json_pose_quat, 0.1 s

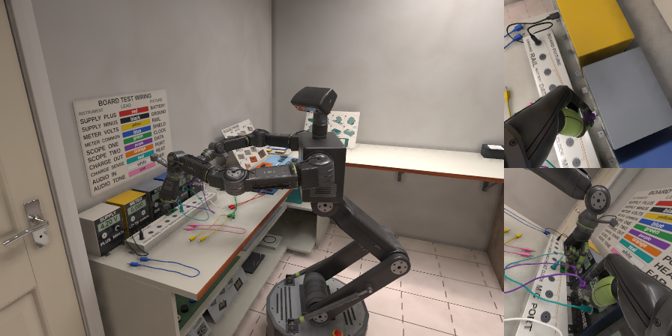R 614 -48 128, 31 37 -87, 53 69 49, 1, tips 14 35 124, 16 57 126, 7 45 64, -10 43 57, -22 41 52. L 692 63 84, 18 -65 -74, -28 -76 59, 0, tips 12 -41 123, 15 -61 127, 6 -45 63, -10 -43 56, -22 -42 51. Base. Camera 203 1344 665, 8 -94 -32, -100 -7 -2
{"right": {"position": [0.614, -0.048, 0.128], "rotation": [0.092, 0.313, 0.916, 0.233], "gripper": 0.001, "thumb": [0.014, 0.035, 0.124], "index": [0.016, 0.057, 0.126], "middle": [0.007, 0.045, 0.064], "ring": [-0.010, 0.043, 0.057], "little": [-0.022, 0.041, 0.052]}, "left": {"position": [0.692, 0.063, 0.084], "rotation": [0.333, 0.928, -0.101, 0.132], "gripper": 0.000, "thumb": [0.012, -0.041, 0.123], "index": [0.015, -0.061, 0.127], "middle": [0.006, -0.045, 0.063], "ring": [-0.010, -0.043, 0.056], "little": [-0.022, -0.042, 0.051]}, "base": [0.000, 0.000, 0.000]}

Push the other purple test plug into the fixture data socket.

{"right": {"position": [0.614, -0.049, 0.128], "rotation": [0.091, 0.313, 0.916, 0.234], "gripper": 0.000, "thumb": [0.016, 0.043, 0.122], "index": [0.017, 0.049, 0.123], "middle": [0.007, 0.045, 0.063], "little": [-0.022, 0.042, 0.051]}, "left": {"position": [0.696, 0.056, 0.087], "rotation": [0.337, 0.925, -0.106, 0.137], "thumb": [0.020, -0.074, 0.105], "index": [0.024, -0.019, 0.102]}}
